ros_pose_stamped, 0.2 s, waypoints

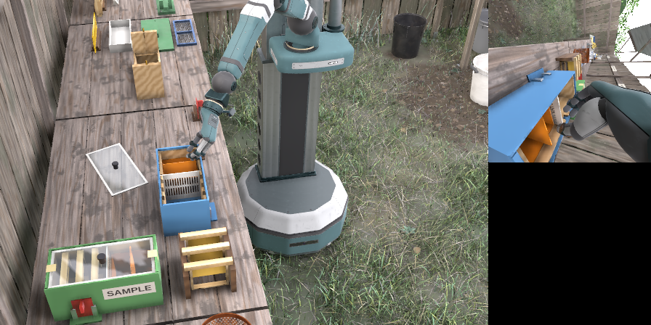R 639 -500 155, 4 -68 -73, 100 4 2, 24, tips 15 27 125, 21 66 126, 4 67 125. Base. Camera 2054 -582 1222, -77 13 -62, 18 98 -1
pose: {position: {x: 0.6387, y: -0.5000, z: 0.1551}, orientation: {x: 0.649, y: 0.667, z: -0.246, w: 0.270}}
gripper: {position: 0.0245}
thumb: {thumb_x: 0.0146, thumb_y: 0.0272, thumb_z: 0.1247}
index: {index_x: 0.0213, index_y: 0.0664, index_z: 0.1256}
middle: {middle_x: 0.0037, middle_y: 0.0671, middle_z: 0.1253}
base: {forward: 0.0000, left: 0.0000, turn_left: 0.000}

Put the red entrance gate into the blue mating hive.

pose: {position: {x: 0.5880, y: -0.4575, z: 0.1523}, orientation: {x: 0.644, y: 0.671, z: -0.249, w: 0.270}}
gripper: {position: 0.0260}
thumb: {thumb_x: 0.0148, thumb_y: 0.0264, thumb_z: 0.1247}
index: {index_x: 0.0213, index_y: 0.0670, index_z: 0.1256}
middle: {middle_x: 0.0038, middle_y: 0.0678, middle_z: 0.1253}
base: {forward: -0.0001, left: 0.0000, turn_left: 0.000}
